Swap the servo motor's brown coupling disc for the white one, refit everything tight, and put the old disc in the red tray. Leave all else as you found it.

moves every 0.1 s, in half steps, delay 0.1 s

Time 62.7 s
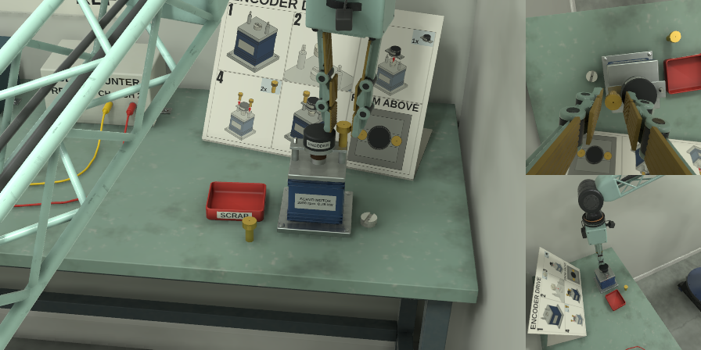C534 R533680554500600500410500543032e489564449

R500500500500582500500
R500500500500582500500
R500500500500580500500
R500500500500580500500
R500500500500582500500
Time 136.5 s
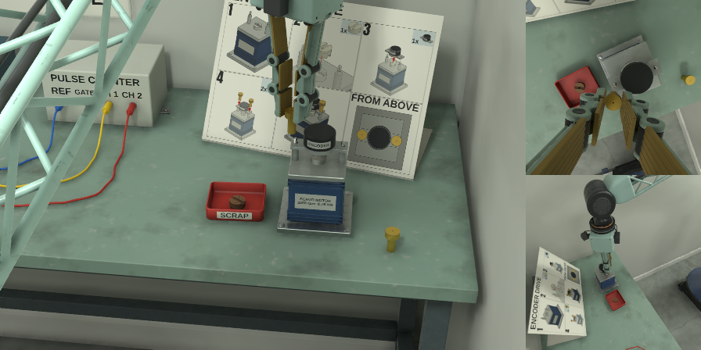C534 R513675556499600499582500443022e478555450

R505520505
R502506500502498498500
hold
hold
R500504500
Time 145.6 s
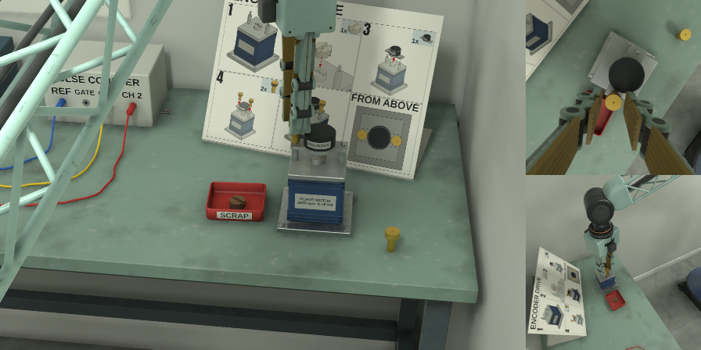C534 R514680557500600500531500405033e478557451

R500500500500428500500
R500500500500454500500
hold
hold
hold
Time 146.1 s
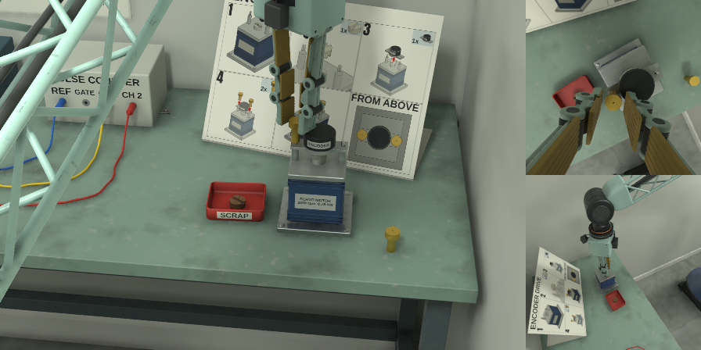C534 R514679557500600500573500432033e478557451

R500500500500504500467
R500500500500512500500
R500500500500538500500
R500500500500564500500
R500500500500576500500
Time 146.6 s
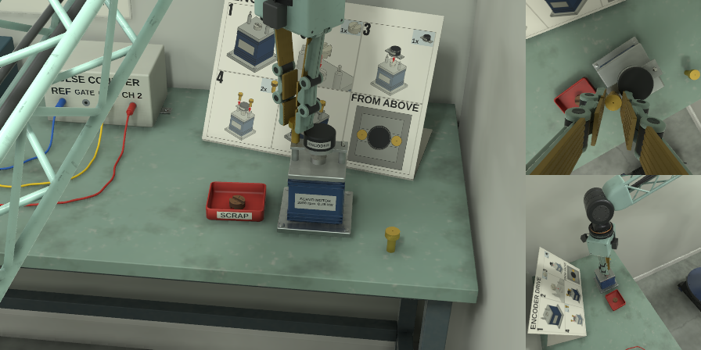C534 R514679557500600500563500423023e478557451

R500500500500578500500
R500500500500578500500
R500500500500580500500
R500500500500580500500
R500500500500578500500
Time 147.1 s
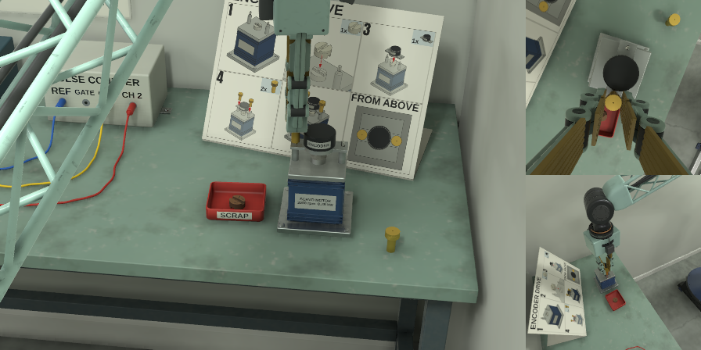C534 R514679557500600500495500400022e478557451

R500500500500578500500
R500500500500578500500
R500500500500578500500
R500500500500578500500
R500500500500578500500
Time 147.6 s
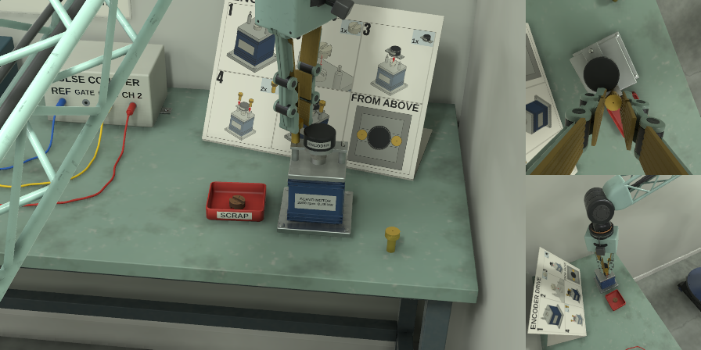C534 R514679557500600500429500429022e478556451

R500500500500578500500
R500500500500578500500
R500500500500578500500
R500500500500578500500
R500500500500578500500
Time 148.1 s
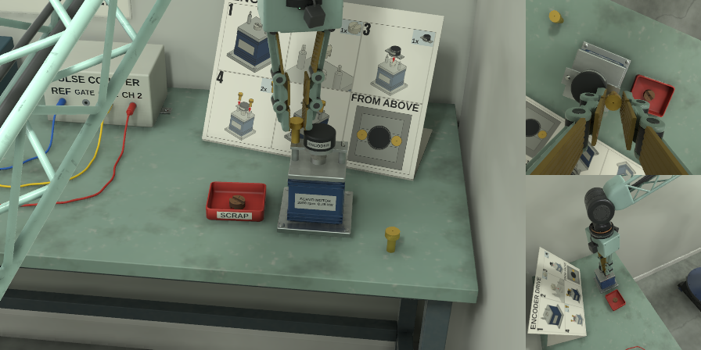C534 R514680557500600500400500495022e478556451

R500500500500578500500
R500500500500578500500
R500500500500578500500
R500500500500578500500
R500500500500578500500
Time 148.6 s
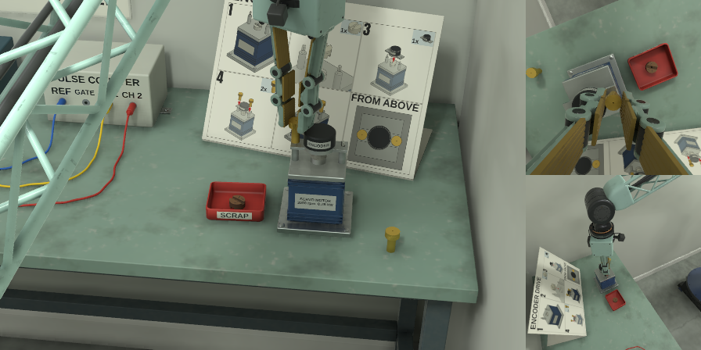C534 R514680557500600500423500563022e478556451

R500500500500578500500
R500500500500578500500
R500500500500578500500
R500500500500578500500
R500500500500578500500
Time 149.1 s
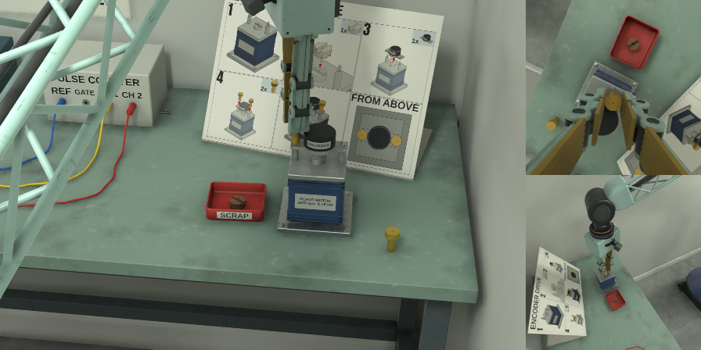C534 R513680557500600500486500599022e478556451

R500500500500578500500
R500500500500578502500
R500500500500578500500
R500500500500578500500
R500500500500578500500
